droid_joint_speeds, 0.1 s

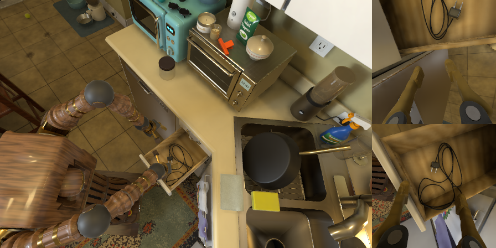R joints 111 -19 38 68 -29 -32 -49, 482 159 760, 12 32 -94, 97 15 17, 100. L joints 136 4 -10 123 27 9 -79, 426 355 767, 34 20 -92, -61 -70 -37, 48. Torso joints 264. Camera 553 -80 1803, 2 44 -90, 100 7 5

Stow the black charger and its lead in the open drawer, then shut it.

[0.14, 0.10, 0.31, 0.13, -0.43, -0.55, 0.42, 0.00, -0.01, 0.01, 0.00, 0.00, 0.00, 0.01, 0.00, 0.52, 0.004]
